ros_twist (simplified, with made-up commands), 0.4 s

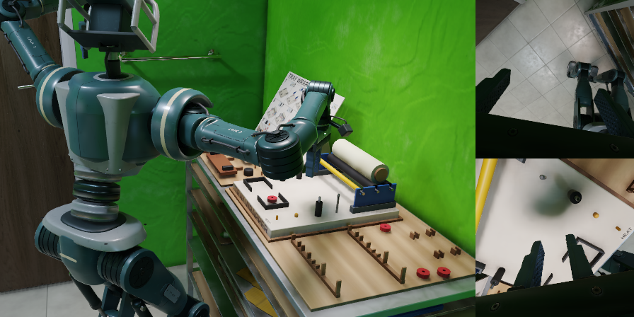R 248 -484 145, 0 0 -100, -100 -4 0, 30. L 357 412 328, 0 0 -100, 0 -100 0, 110. Base. Camera -857 -905 640, 80 47 -37, 52 -86 3

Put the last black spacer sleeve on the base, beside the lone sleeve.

right_twist: {linear: {x: 0.165, y: 0.173, z: -0.025}, angular: {x: -0.01, y: 0.00, z: -0.02}}
right_gripper: {position: 0.030}
left_twist: {linear: {x: 0.000, y: 0.000, z: 0.000}, angular: {x: 0.00, y: 0.00, z: 0.00}}
left_gripper: {position: 0.110}
cmd_vel: {linear: {x: 0.000, y: 0.000}, angular: {z: 0.000}}
